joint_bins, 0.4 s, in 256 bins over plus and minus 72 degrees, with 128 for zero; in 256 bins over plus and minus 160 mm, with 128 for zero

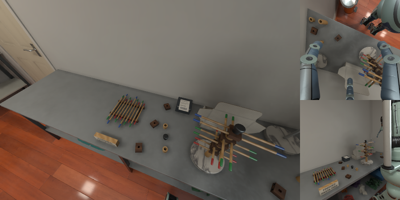R joints 39 2 105 3 70 -130, 320 -245 402, 0 0 -100, 0 100 0, 142, tips 0 -82 147, 71 41 147, -71 41 147. Torso joints 319. Base. Head 28 48. Camera 39 246 770, 60 31 -74, 47 -88 0

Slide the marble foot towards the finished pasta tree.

128 128 128 128 128 128 255 128 128 128 128 128 128 128 128 128 128 169 125 144 128 128
